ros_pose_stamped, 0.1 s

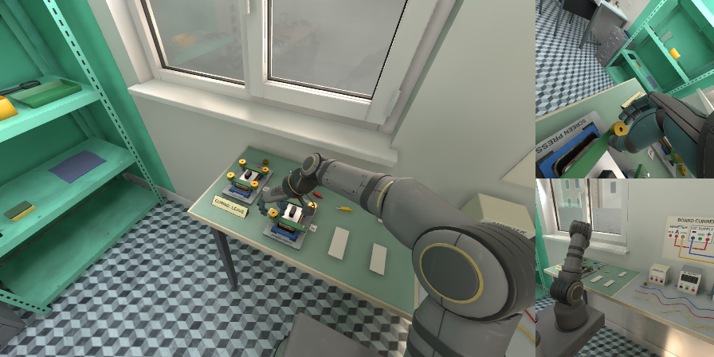R 358 350 59, 0 -1 -100, -24 97 -1, 30, tips 13 18 104, 17 61 106, 3 61 105. Base. Head 26 45. Camera 12 195 592, 63 31 -71, 44 -90 0
pose: {position: {x: 0.3577, y: 0.3496, z: 0.0591}, orientation: {x: -0.119, y: 0.993, z: -0.003, w: 0.001}}
gripper: {position: 0.0300}
thumb: {thumb_x: 0.0132, thumb_y: 0.0180, thumb_z: 0.1044}
index: {index_x: 0.0172, index_y: 0.0606, index_z: 0.1056}
middle: {middle_x: 0.0035, middle_y: 0.0607, middle_z: 0.1053}
base: {forward: 0.0000, left: 0.0000, turn_left: 0.000}
head: {pan: 0.459, tilt: 0.794}

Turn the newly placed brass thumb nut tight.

pose: {position: {x: 0.3591, y: 0.3482, z: 0.0584}, orientation: {x: -0.440, y: 0.898, z: -0.001, w: 0.001}}
gripper: {position: 0.0298}
thumb: {thumb_x: 0.0136, thumb_y: 0.0176, thumb_z: 0.1045}
index: {index_x: 0.0172, index_y: 0.0612, index_z: 0.1056}
middle: {middle_x: 0.0035, middle_y: 0.0614, middle_z: 0.1052}
head: {pan: 0.457, tilt: 0.794}
